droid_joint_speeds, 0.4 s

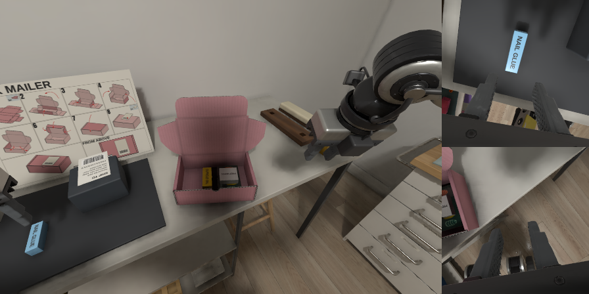R joints 111 61 -97 128 -94 84 -112, 405 -215 971, 35 0 -94, 0 -100 0, 32. L joints 110 100 -108 124 -91 94 -125, 291 415 891, 0 0 -100, 50 -86 0, 44. Torso joints 343. Base. Head 0 40. Camera 125 -1 1226, 77 0 -64, -1 -100 0

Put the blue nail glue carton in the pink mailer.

[0.00, 0.01, 0.00, 0.00, 0.00, 0.00, 0.00, 0.71, -0.12, -0.16, -0.50, -0.28, -0.24, -0.58, -0.12, 0.60, 0.000, 0.000, 0.000, 0.000, 0.00, 0.00]
